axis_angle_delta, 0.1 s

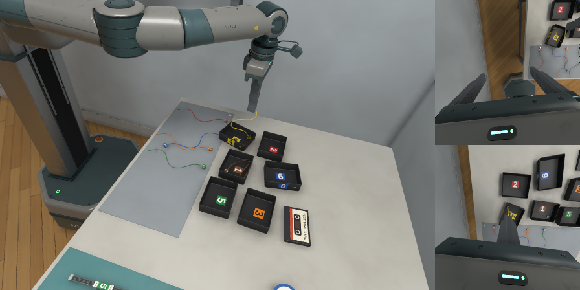R 792 -164 930, 0 0 -100, -20 -98 0, 0. L 683 107 1084, 0 0 -100, 0 -100 0, 128. Camera 779 -852 1397, -9 72 -69, 98 19 7

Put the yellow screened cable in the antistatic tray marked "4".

right position: 0.1 0.3 -1.7; rotation: 0.00 0.00 -1.00 13.5
left position: 0.0 0.0 0.0; rotation: 0.45 -0.86 0.23 0.1
